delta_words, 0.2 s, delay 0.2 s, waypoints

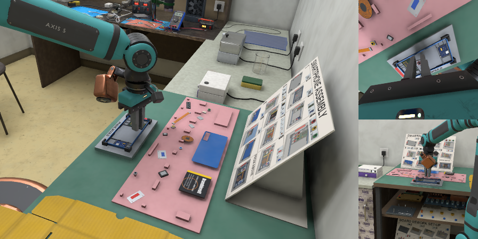R -83 474 670, 0 100 -1, -55 -1 -84, 12. Camera 523, 5 55 83, 100 -9 0

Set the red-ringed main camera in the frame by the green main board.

R left 22 down 5 away 71 tipaway 1 ccw 16 close 2
